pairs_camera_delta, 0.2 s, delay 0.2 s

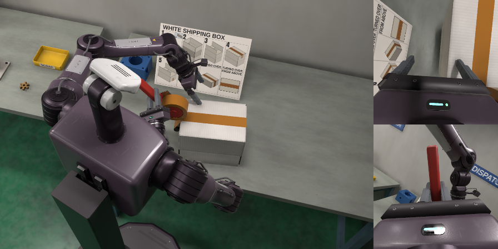R -129 -122 1633, -9 -95 30, 82 -25 -52, 22. L 55 -141 1791, 44 55 71, -10 81 -57, 110. Base. Camera 1639, 3 -55 -84

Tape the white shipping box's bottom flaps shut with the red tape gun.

R: position x=-13 y=-3 z=+3 rotation rx=-0.2 ry=+3.3 rz=-1.9 grip=-22 | L: position x=+1 y=-8 z=-10 rotation rx=+2.0 ry=-0.5 rz=+0.3 grip=-1 | base forward=+0 left=+0 turn_left=+0.0
